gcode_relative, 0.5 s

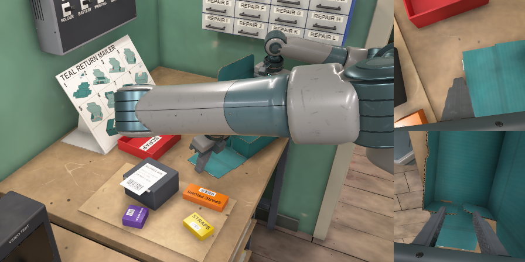R 633 -266 78, 0 -7 -100, 99 12 -1, 57. L 593 112 15, 29 4 -96, 12 -99 -1, 0. Base. Camera -110 737 794, 63 -54 -56, -65 -76 2

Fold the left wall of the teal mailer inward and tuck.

T1 G91 G1 X0.0 Y0.0 Z0.0 A0.0 B0.0 C0.0 S57.6
T2 G91 G1 X1.1 Y-9.8 Z33.2 A-0.2 B-0.1 C0.1 S0.1
